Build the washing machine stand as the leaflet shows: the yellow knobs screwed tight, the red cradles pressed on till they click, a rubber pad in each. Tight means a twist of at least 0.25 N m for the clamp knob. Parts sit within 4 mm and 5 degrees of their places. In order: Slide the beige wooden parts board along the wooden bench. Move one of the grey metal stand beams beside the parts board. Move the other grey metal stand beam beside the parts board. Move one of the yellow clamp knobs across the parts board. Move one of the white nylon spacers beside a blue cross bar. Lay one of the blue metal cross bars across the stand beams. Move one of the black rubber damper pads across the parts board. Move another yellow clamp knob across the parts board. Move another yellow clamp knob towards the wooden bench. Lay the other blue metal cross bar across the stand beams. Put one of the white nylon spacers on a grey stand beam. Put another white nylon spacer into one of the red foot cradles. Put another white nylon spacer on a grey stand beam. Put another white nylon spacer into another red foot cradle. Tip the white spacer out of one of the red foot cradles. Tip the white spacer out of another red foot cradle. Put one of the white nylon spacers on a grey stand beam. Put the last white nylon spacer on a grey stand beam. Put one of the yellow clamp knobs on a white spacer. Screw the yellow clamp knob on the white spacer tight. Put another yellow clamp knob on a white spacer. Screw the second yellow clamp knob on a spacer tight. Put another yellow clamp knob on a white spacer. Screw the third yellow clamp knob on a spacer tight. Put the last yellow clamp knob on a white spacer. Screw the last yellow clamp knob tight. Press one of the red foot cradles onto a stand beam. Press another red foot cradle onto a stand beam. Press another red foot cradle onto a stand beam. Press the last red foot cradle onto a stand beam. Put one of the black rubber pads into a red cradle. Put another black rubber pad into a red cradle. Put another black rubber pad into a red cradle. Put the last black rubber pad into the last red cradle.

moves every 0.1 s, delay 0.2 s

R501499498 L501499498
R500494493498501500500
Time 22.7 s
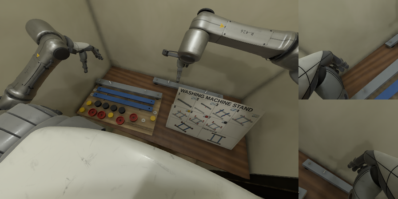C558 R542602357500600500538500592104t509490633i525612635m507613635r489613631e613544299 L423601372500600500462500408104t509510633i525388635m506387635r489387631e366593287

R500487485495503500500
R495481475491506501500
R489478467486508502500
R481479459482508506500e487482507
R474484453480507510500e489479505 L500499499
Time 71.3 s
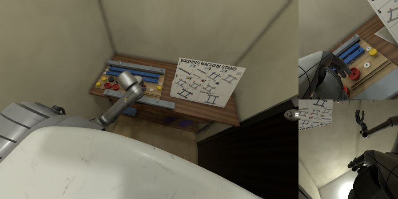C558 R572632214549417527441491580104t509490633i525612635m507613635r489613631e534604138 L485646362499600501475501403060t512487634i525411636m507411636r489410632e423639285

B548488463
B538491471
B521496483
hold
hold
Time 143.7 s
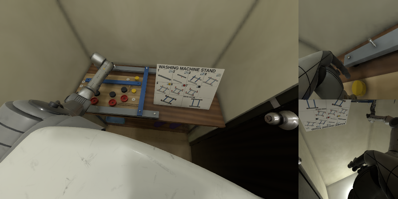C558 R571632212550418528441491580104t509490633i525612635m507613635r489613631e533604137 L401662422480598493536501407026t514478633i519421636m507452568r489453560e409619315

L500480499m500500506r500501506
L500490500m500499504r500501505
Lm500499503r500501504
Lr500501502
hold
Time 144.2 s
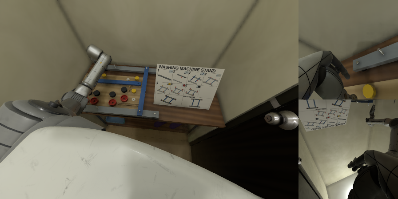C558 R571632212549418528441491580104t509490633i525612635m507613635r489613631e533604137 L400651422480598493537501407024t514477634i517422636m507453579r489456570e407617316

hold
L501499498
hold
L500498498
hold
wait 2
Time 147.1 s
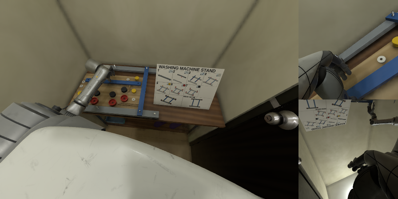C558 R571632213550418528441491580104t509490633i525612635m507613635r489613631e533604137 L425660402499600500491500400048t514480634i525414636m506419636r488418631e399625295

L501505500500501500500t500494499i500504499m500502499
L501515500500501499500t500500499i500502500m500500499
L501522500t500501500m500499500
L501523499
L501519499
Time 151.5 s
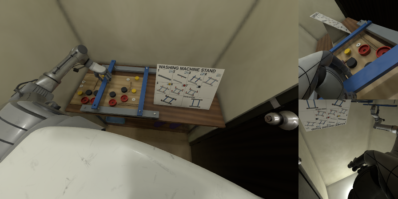C558 R571632212549418528441491580104t509490633i525612635m507613635r489613631e533604137 L416655389500600500401500510030t515473634i525428636m507427635r488427632e379594311

L503507500t503463485
L502505500500501500500t503463485
Lt503463486
L501497500500500500500t503463486
Lt503463486i498521493r501507498
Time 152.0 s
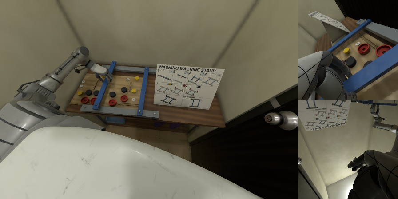C558 R571632212550418528441491580104t509490633i525612635m507613635r489613631e533604137 L417657389500600499401500511030t515473634i525428636m506427635r488427632e381595311

Lt502472491i498516495m500507498r501505498
L501491498t500490498i499506499m500502499r500502499
L501484498t500501500i500499500m500499500r499500500
L500478499r499499500
L500477499i500499500m500499500r500499500
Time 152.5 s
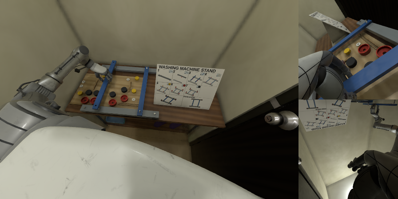C558 R571632212550418528441491580104t509490633i525612635m507613635r489613631e533604137 L417655389500600499401500511032t514474634i525427636m507426635r489427631e380595311

L501480499t500501500i500499500m500499500r500498500
L501485499t499503500i500495500m500495500r500495500
L501491499t499504500i500494500m500494500r500494500
L500496499m500496500
Lm500499500
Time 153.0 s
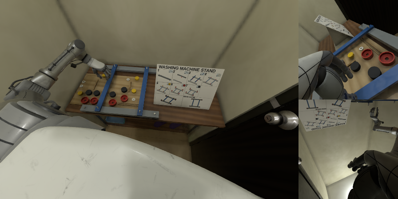C558 R571632212550418528441491580104t509490633i525612635m507613635r489613631e533604137 L417646389500600500401500511038t514477634i525423636m507423635r488423632e378591312

hold
L501501499
L501508499
L500516499
L500519499501500500500
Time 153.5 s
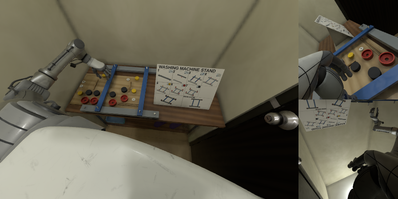C558 R571632212550418528441491580104t509490633i525612635m507613635r489613631e533604137 L417646389500600499401500511042t514479634i525420636m507420635r488419632e378590312

L500516499
L500509499501500501500
hold
L501499499
hold
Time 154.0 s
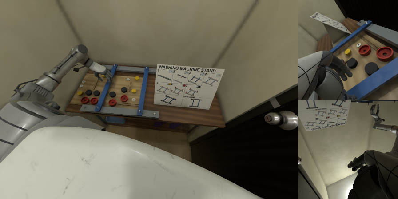C558 R571632212550418528441491580104t509490633i525612635m507613635r489613631e533604137 L417654389500600500401500511042t514479634i525420636m507420635r488419632e379594311

L501501499
L500510499
L500519500
L501523500
L501522500
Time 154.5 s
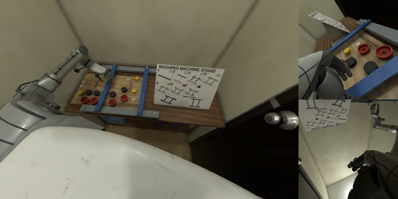C558 R571632212550418528441491580104t509490633i525612635m507613635r489613631e533604137 L416657389500600500401500511042t514479634i525420636m507420635r488419632e380595311

L501517499
L501511499
L501505499
hold
hold
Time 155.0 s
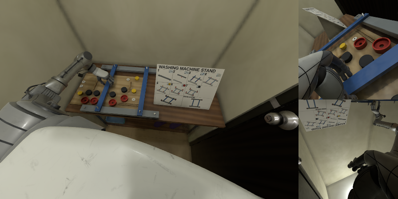C558 R571632212550418528441491580104t509490633i525612635m507613635r489613631e533604137 L417666389500600500401500511042t514479634i525420636m507420635r488419632e383599312

Lt500498500i500503500m500502500r500502500
Lt501495500i500507500m500506500r500506500
Lt501491500i500510500m500509500r500509500
Lt502490501i500507500m500505500r500506500
Lt500494499i499505499m500502499r500506500
Lt502477493i498513496m500506497r500504499
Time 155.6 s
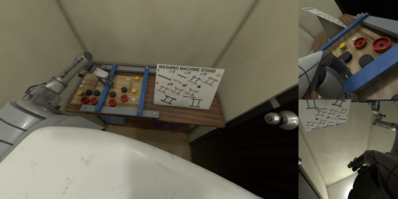C558 R571632212550418528441491580104t509490633i525612635m507613635r489613631e533604137 L417666389500600500401500511033t514475634i525426636m507426636r488426632e384599312

L500500499t504463485i497522492m499511496r500507498
Lt505459482i498524491m499512495r501508497
L501498499t505457481i498526490m499514495r501507498
L501494499t505457481
L501487499t505457482
L500478499t505458482i496525491m500513496
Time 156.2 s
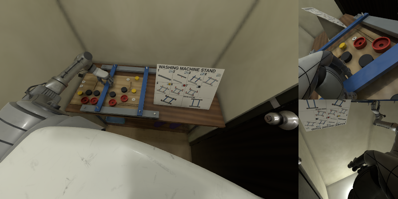C558 R571632212550418528441491580104t509490633i525612635m507613635r489613631e533604137 L416667389500600500401500511030t515473634i526428636m506427635r489427632e384599312

L501473499t505459483i496524491m500512496
L501473498t504461484i496523492r500506498
L501478498500500499500t504462485i497522492m500511496
L501488499t504463486
L500495499t504464486r500505499
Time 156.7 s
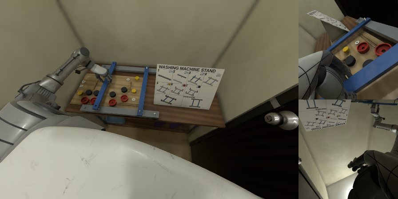C558 R571632212550418528441491580104t509490633i525612635m507613635r489613631e533604137 L417657389499600500401499511030t515473634i525428636m506427635r489427632e380596311

Lt504464487i498522493
Lt504464487
L501497499t502472491i499516495m499508497r500504499
L501489499t501490498i500506499m500503499r500501500
L501480499t500501500i499500500m501500500r500499500
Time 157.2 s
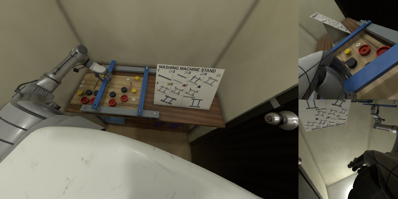C558 R571632212549418528441491580104t509490633i525612635m507613635r489613631e533604137 L416655389500600500401500511030t515473634i524427636m507427635r489427632e380595310

L501477499i499499500m500499500
L501480499m500499500r500499500
L501487499t500501500i500498500m500498500r500498500
L500495499t499503500i501495500m500495500r500495500
Lt499504500i501494500m500494500r500494499
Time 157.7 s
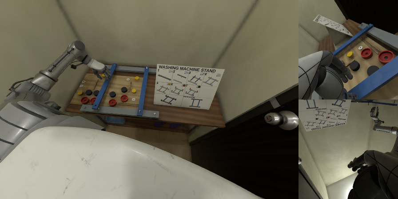C558 R571632212550418528441491580104t509490633i525612635m507613635r489613631e533604137 L417647389500600500401500511033t514475634i524426636m507426635r489426632e377591311

Lm500496500
Lt500501500r500498500
hold
L501504499
L501512499
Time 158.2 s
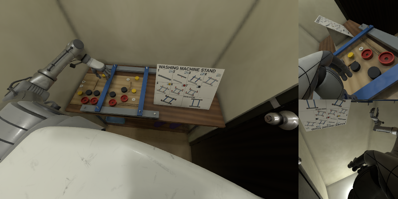C558 R571632212550418528441491580104t509490633i525612635m507613635r489613631e533604137 L416646389500600500401500511043t514479634i525420636m507420636r489419631e377591311

L500518499
L500518500
L500513499
hold
L500500499
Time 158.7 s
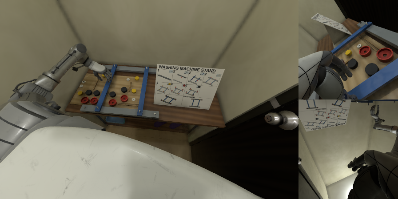C558 R571632212549418528441491580104t509490633i525612635m507613635r489613631e533604137 L416653389501600500401501511042t514478634i525420636m507420636r489419632e379594311

hold
hold
hold
L501510499
L501520500500500501500
L501525500
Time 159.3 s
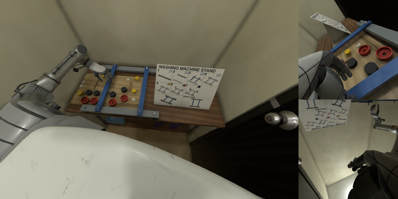C558 R571632212550418528441491580104t509490633i525612635m507613635r489613631e533604137 L416654389500600500401500511042t514478634i525420636m507420636r489419632e379594311

L501522500
L501517499
L501511499
L501505499
hold
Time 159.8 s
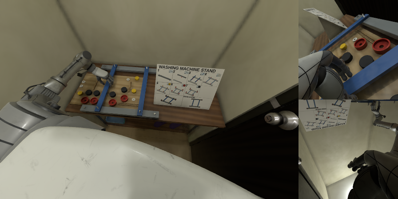C558 R571632212550418528441491580104t509490633i525612635m507613635r489613631e533604137 L416666389500600500401500511042t514478634i525420636m507420636r489419632e383599311

hold
Lt500497500i500504500m499502500r500502500
Lt501494500i500507500m499506500r500506500
Lt501491500i500507500m500509500r500509500
Lt501495500i500507500m500506500r500506500
Lt500493498i500507498m500502499r500502499
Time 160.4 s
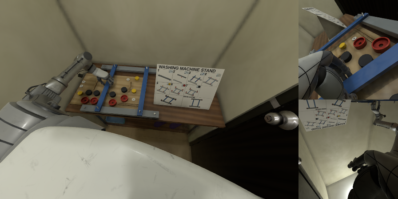C558 R571632212550418528441491580104t509490633i525612635m507613635r489613631e533604137 L416667389500600500401500511035t514475634i525424636m506424636r489423632e384600311

Lt502476492i499515495m500506497r500504499
Lt505461485i497522492m500510496r500506498
Lt505457482i497525491m500512496
L501497499t505457482i497526491m499513496
L501493499t505458482
L501487499t505458481r500506498
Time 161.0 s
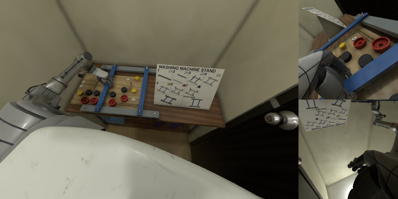C558 R571632212550418528441491580104t509490633i525612635m507613635r489613631e533604137 L416667389500600500401500511030t515472634i525427636m507426635r488426631e384600311

L501478499t505458482m500512495
L501473499t505460483i497525491
L501474499t504461484i497524491
L501478499t504461485m500511496r500505499
L502487499t504462485i498524492
